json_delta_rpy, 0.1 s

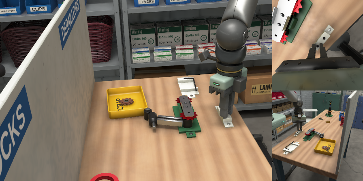R 410 14 29, 0 0 -100, -75 -66 0, 13. Camera 662 826 529, 0 -89 -46, -100 4 -6

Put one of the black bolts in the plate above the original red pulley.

{}
